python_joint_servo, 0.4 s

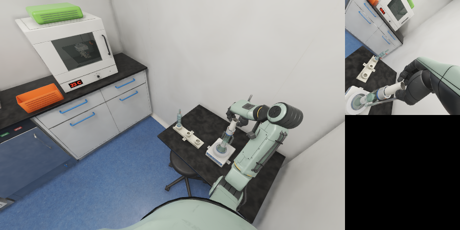R joints 22 33 114 42 -110 -52, 651 -79 362, 33 -6 -94, 58 80 15, 21, tips 20 35 148, 31 75 150, 9 76 150, -13 49 75. Torso joints 642. Base. Camera 104 31 883, 64 27 -72, 39 -92 0
arm.servo_j([0.379, 0.583, 1.993, 0.732, -1.915, -0.909])
arm.gripper.move(0.021)
arm.move_thumb(0.020, 0.035, 0.148)
arm.move_index(0.031, 0.075, 0.150)
arm.move_middle(0.009, 0.076, 0.150)
arm.move_ring(-0.013, 0.049, 0.075)
torso.move(0.642)
base.move(0.000, 0.000, 0.000)

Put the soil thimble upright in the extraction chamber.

arm.servo_j([0.379, 0.523, 1.976, 0.715, -1.857, -0.963])
arm.gripper.move(0.006)
arm.move_thumb(0.020, 0.040, 0.147)
arm.move_index(0.030, 0.072, 0.149)
arm.move_middle(0.008, 0.074, 0.149)
arm.move_ring(-0.013, 0.050, 0.072)
